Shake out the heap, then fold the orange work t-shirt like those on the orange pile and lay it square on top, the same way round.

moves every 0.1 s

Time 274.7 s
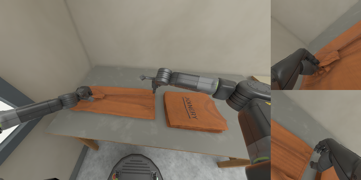C547 R532618360500600500511500599039t515520624i521574625m504574625r487573621l473576609e598562296 L413631357493595531498531405000t513456624i524448626m504451625r487453622l472451609e367566261 E502544

L497496488494509500500
L497498487494509500500
L496499487495508500500
L497499489497506500500
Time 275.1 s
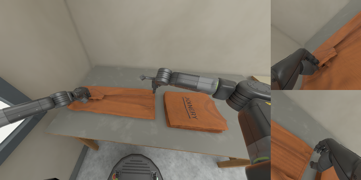C547 R532618360500600500511500599039t515520624i521574625m504574625r487573621l473576609e598562296 L411631352496597524487523404000t513456624i524448626m504451625r487453622l472451609e365563257 E502544

L499498491498505500500
hold
hold
hold
hold
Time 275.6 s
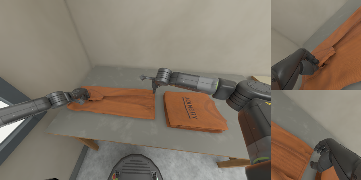C547 R532618360500600500511500599039t515520624i521574625m504574625r487573621l473576609e598562296 L411631350498598522482521404000t513456624i524448626m504451625r487453622l472451609e364562255 E502544

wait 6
L500501499499500501500
L500504499
L500508499498500500500
L500510499498500500500
